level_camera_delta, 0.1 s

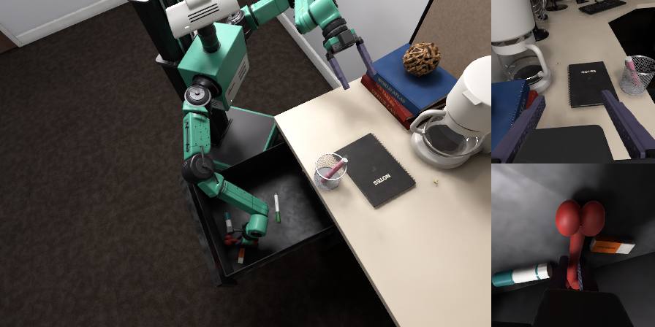R -205 1152 184, -47 88 -8, -5 -12 -99, 14. L 241 642 560, 39 46 -80, -90 0 -44, 80. Camera 1184, -14 89 43, 99 15 0

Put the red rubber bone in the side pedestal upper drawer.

R525476500501491500496 L500500501500500500500
